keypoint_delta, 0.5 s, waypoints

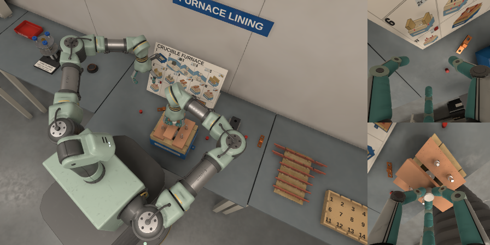R 11 965 487, 0 100 0, -18 0 -98, 16, tips 0 -15 146, 13 8 146, -15 8 146. L -156 1012 780, 0 100 0, 90 0 -43, 90, tips 0 54 147, 46 -27 147, -46 -27 147. Base. Camera 1953, 5 89 45, 100 -6 0

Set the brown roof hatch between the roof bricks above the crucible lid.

R502518498497500486503500514t500518491i478488485m522485485 L501500499503499499495499503t500501500i500500500m500500500 B500500500
